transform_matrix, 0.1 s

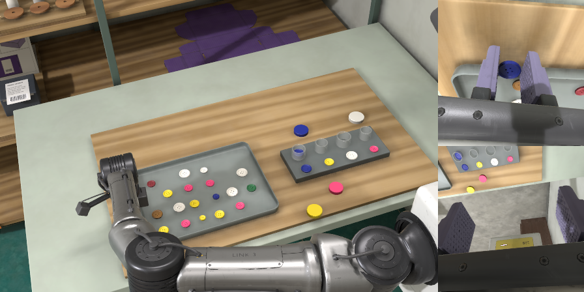R 581 -75 1285, 0 0 -100, 0 -100 0, 94. L 470 606 870, 0 0 -100, 99 -13 0, 26. Base. Camera -402 622 1949, 68 -19 -71, -32 -95 -5
right matrix: 1.000 0.000 0.000 0.581 0.000 -1.000 0.000 -0.075 0.000 0.000 -1.000 1.285; gripper: 0.094
left matrix: 0.130 0.992 0.000 0.470 0.992 -0.130 0.004 0.606 0.004 0.000 -1.000 0.870; gripper: 0.026
base: 0.000 0.000 0.000

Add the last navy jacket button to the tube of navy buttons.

left matrix: 0.166 0.986 0.002 0.473 0.986 -0.166 0.003 0.587 0.004 0.001 -1.000 0.907; gripper: 0.000
